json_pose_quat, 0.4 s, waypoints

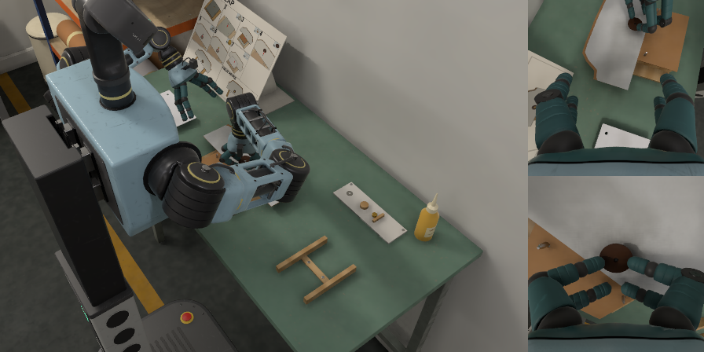R 392 100 879, -1 0 -100, 71 -70 -1, 24, tips 19 -20 110, 19 21 109, -19 14 107, -19 -14 107. L 391 316 970, 21 -62 -75, -95 -31 -1, 112, tips 19 66 131, 19 -66 131, -19 -66 131, -19 66 131. Base. Camera -197 -825 2004, 40 56 -73, 81 -58 0
{"right": {"position": [0.392, 0.100, 0.879], "rotation": [0.002, -0.923, -0.386, 0.002], "gripper": 0.024, "thumb": [0.019, -0.020, 0.110], "index": [0.019, 0.021, 0.109], "middle": [-0.019, 0.014, 0.107], "ring": [-0.019, -0.014, 0.107]}, "left": {"position": [0.391, 0.316, 0.970], "rotation": [0.203, 0.757, -0.551, 0.287], "gripper": 0.112, "thumb": [0.019, 0.066, 0.131], "index": [0.019, -0.066, 0.131], "middle": [-0.019, -0.066, 0.131], "ring": [-0.019, 0.066, 0.131]}, "base": [0.000, 0.000, 0.000]}

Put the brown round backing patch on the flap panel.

{"right": {"position": [0.393, 0.101, 0.867], "rotation": [0.003, -0.923, -0.386, 0.001], "gripper": 0.009, "thumb": [0.019, -0.017, 0.108], "index": [0.019, 0.015, 0.106], "middle": [-0.019, 0.014, 0.106]}}
